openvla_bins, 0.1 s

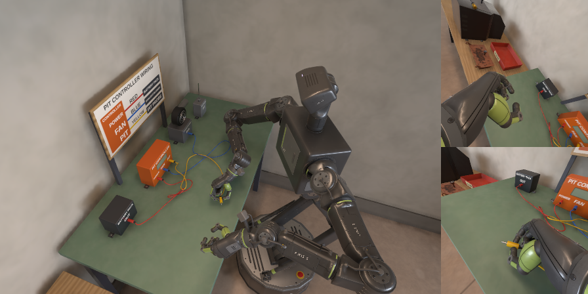R 0 253 1309, 2 97 24, -100 3 -5, 2, tips 18 34 106, 18 57 108, 7 44 68, -10 41 60, -21 40 54. L -43 296 952, -57 -13 81, 64 -69 34, 12, tips 17 -28 106, 17 -66 108, 6 -44 74, -10 -40 66, -22 -39 59. Base. Camera 1963, 1 -71 -70

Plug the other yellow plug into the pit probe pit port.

127 128 128 128 128 128 0 128 128 128 128 128 128 128 128 128 128 128 128 128 128 128 127 128 129 128 128 128 33 128 128 128 128 128 128 128 128 128 128 128 128 128 128 128 128 128 128
